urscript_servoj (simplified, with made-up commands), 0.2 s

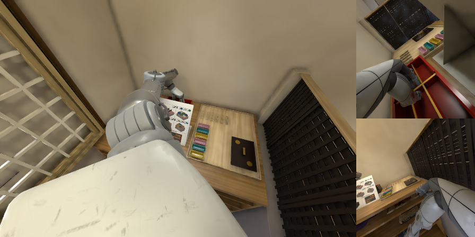R joints -59 5 10 137 91 -68 -27, 138 -165 125, 0 85 -52, 99 8 14, 104, tips 9 -10 133, 25 112 135, 6 113 135, -11 113 131. L joints 24 71 -37 29 132 -76 -102, 414 757 90, -2 -4 -100, -69 73 -1, 13, tips 16 -36 133, 25 -65 135, 6 -65 134, -11 -47 60. Torso joints 918. Base. Head 64 48. Camera 85 74 765, 29 60 -75, 90 -43 0
right: servoj([-1.0370, 0.0872, 0.1680, 2.3997, 1.5897, -1.1915, -0.4793])
right: rq_move(0)
right: set_thumb([0.009, -0.010, 0.133])
right: set_index([0.025, 0.112, 0.135])
right: set_middle([0.006, 0.113, 0.135])
right: set_ring([-0.011, 0.113, 0.131])
left: servoj([0.4257, 1.2354, -0.6447, 0.5081, 2.3034, -1.3346, -1.7880])
left: rq_move(223)
left: set_thumb([0.016, -0.036, 0.133])
left: set_index([0.025, -0.065, 0.135])
left: set_middle([0.006, -0.065, 0.134])
left: set_ring([-0.011, -0.047, 0.060])
set_torso([0.918])
set_base([0.000, 0.000, 0.0000])
set_head([1.1217, 0.8440])

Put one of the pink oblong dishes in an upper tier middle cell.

right: set_middle([0.007, 0.113, 0.135])
left: rq_move(220)
left: set_thumb([0.016, -0.036, 0.134])
left: set_index([0.025, -0.066, 0.135])
left: set_middle([0.007, -0.065, 0.135])
left: set_ring([-0.011, -0.046, 0.060])
set_base([0.000, 0.000, -0.0001])
